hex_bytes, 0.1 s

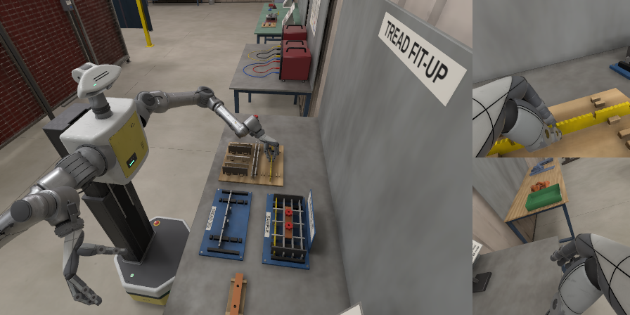R -348 644 283, 78 62 -10, -35 29 -89, 104, tips 9 -10 133, 25 112 135, 7 113 135, -11 113 131. L 172 935 1046, 2 90 -43, -99 7 9, 0, tips 17 -42 134, 18 -58 135, 7 -47 79, -11 -43 70. Base. Camera 959, -2 66 75, 100 3 0

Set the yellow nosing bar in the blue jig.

8008008008008008000008008008008008008008008008008008008008017FD7FC800800800FFF8037E27EE7FF81E7EB8007FF7E9800800800800800800
